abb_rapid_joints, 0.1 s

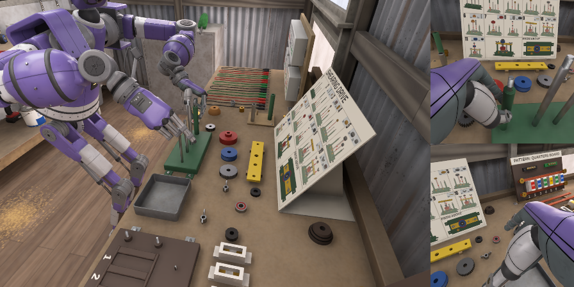R joints 47 87 -12 112 -116 55 -96, 539 -397 204, 39 42 -82, 74 -67 0, 67, tips 15 -10 124, 15 102 125, 6 44 75, -10 40 66. L joints 113 18 -100 111 30 -64 131, 510 -135 99, 10 -59 -80, -99 -14 -2, 5, tips 15 -33 124, 16 -61 125, 7 -45 63, -10 -43 56. Torso joints 404. Base. Camera 720 -895 529, -15 80 -58, 98 18 0
T_ROB_R: MoveAbsJ [47.3,87.0,-11.5,112.4,-115.7,55.2,-96.2], vmax, fine, tool0;
T_ROB_R: g_MoveTo 67.5;
T_ROB_R: Set_thumb [15.2,-9.5,123.7];
T_ROB_R: Set_index [15.1,102.2,124.7];
T_ROB_R: Set_middle [6.1,43.7,74.6];
T_ROB_R: Set_ring [-10.1,40.2,66.3];
T_ROB_L: MoveAbsJ [113.2,18.2,-100.1,110.6,30.1,-63.8,131.1], vmax, fine, tool0;
T_ROB_L: g_MoveTo 4.8;
T_ROB_L: Set_thumb [14.8,-33.2,124.1];
T_ROB_L: Set_index [15.5,-60.9,125.3];
T_ROB_L: Set_middle [6.7,-45.1,62.6];
T_ROB_L: Set_ring [-9.8,-42.8,56.1];
Set_torso [404.3];
Set_base [0.0,0.0,0.0];

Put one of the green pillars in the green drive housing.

T_ROB_R: MoveAbsJ [57.7,75.8,-14.1,115.7,-123.3,69.5,-93.9], vmax, fine, tool0;
T_ROB_R: g_MoveTo 51.8;
T_ROB_R: Set_thumb [15.2,3.3,124.2];
T_ROB_R: Set_index [15.2,90.0,125.1];
T_ROB_R: Set_middle [6.4,43.5,74.9];
T_ROB_R: Set_ring [-10.1,40.2,66.0];
T_ROB_L: MoveAbsJ [113.2,18.2,-100.1,110.6,30.1,-63.7,131.0], vmax, fine, tool0;
T_ROB_L: g_MoveTo 5.9;
T_ROB_L: Set_thumb [14.8,-31.8,124.2];
T_ROB_L: Set_index [15.5,-62.4,125.4];
T_ROB_L: Set_middle [6.7,-45.2,62.6];
T_ROB_L: Set_ring [-9.8,-42.1,56.6];
